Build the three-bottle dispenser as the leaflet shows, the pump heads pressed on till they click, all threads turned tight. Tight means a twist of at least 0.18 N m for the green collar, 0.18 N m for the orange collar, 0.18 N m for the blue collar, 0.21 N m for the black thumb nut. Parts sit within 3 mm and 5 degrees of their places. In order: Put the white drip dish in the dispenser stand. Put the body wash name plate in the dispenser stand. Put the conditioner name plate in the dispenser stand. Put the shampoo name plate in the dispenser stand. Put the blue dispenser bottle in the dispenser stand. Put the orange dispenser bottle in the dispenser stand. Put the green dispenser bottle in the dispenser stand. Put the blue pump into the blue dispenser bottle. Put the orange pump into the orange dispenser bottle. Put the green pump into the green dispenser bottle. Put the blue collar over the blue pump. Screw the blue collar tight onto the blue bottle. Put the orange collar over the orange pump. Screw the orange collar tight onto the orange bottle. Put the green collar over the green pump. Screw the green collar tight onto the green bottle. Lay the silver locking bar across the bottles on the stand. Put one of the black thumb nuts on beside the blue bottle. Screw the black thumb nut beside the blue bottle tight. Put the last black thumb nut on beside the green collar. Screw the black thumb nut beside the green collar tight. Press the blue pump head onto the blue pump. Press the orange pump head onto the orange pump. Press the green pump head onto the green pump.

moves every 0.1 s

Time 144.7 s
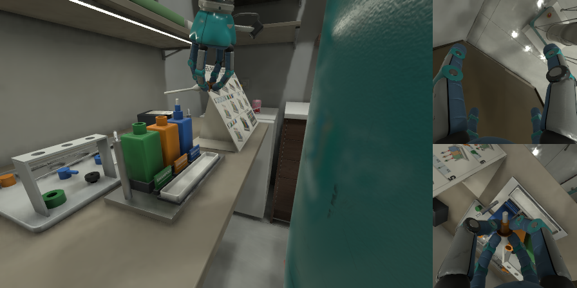C522 R496504349486594531459523412017t500485622i516500622m500515623r483500622e573453353 L393486174500600500548500587126t500573623i573500623m500427623r427500623e422452111 E440520

Ri490498495m498487493r514498492
Ri490498495m498487493r514498493
Ri490498495m498487493r514498493
Ri490498495m498487493r514498493
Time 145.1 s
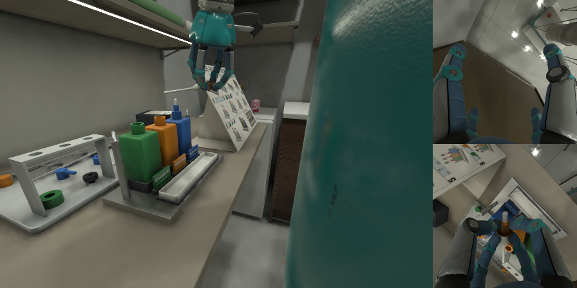C522 R496504349486594531459523412017t500485622i516500622m500515623r484500622e573453353 L393486174500600500548500587126t500573623i573500623m500427623r427500623e422452111 E440520

Ri490498495m498487493r514498493
R499498500501498500500i490498495m498487493r514498493 B500500500
R497496501503493501500i490498495m498487493r514498493
R498493500506487501500i490498495m498487493r514498493
